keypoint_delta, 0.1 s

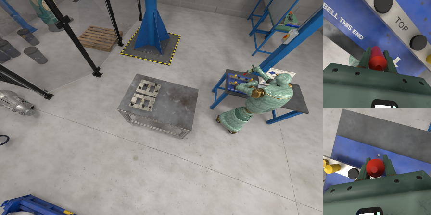R 1623 1459 1497, -10 88 46, 98 0 22, 31. L 1509 1510 1165, -5 97 24, 98 0 22, 31. Base. Camera 1613, 3 89 45, 100 -3 0

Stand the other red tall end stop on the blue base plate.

R494519523509498505490498500 L500499500490500497510500502 B500500500
